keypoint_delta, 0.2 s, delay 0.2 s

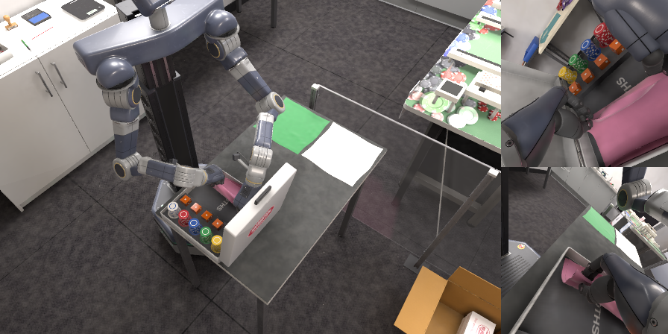R -170 1240 852, 4 100 5, 65 -6 76, 0, tips 15 44 122, 23 56 125, 6 57 125, -10 43 56, -22 42 51. L -40 1235 725, 14 99 -4, 64 -6 76, 0, tips 16 -36 124, 24 -49 125, 8 -48 125, -10 -43 56, -22 -42 51. Base. Camera 1284, -2 80 60, 100 2 0

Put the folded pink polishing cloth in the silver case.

R483514480503500502503499502t503515494i498490496m500491496r500500500l501499501 L484517482502499501502499501t501477491i496511495m497509494r500500500l500500500 B500500500
